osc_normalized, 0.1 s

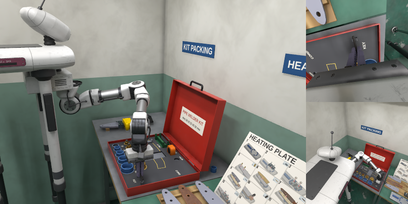R 411 -458 64, 1 -1 -100, -98 18 -1, 5. Base. Camera -6 -1250 676, 49 82 -30, 86 -51 1

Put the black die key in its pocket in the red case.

[0.003, 0.004, -0.034, 0.000, 0.000, 0.000, 1.00, 0.000, 0.000, 0.000]
